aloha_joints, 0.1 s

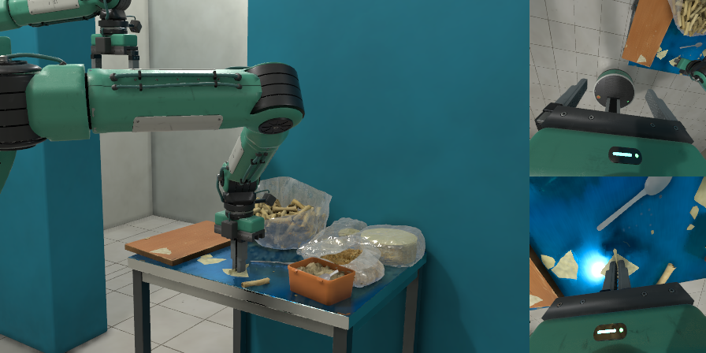R joints 94 43 -125 92 -88 58 -128, 604 -290 753, 0 0 -100, -8 -100 0, 3. L joints 113 23 -91 90 -69 98 -112, 574 57 1147, 0 0 -100, 0 -100 0, 110. Torso joints 593. Camera -469 -1044 1237, 82 53 -20, 54 -84 2
[1.976, 0.405, -1.593, 1.570, -1.198, 1.706, -1.955, 1.00, 1.632, 0.744, -2.173, 1.602, -1.539, 1.007, -2.228, 0.03, 0.593]

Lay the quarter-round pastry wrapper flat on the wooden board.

[1.976, 0.404, -1.593, 1.569, -1.198, 1.706, -1.956, 1.00, 1.628, 0.744, -2.175, 1.601, -1.540, 1.003, -2.229, 0.00, 0.593]
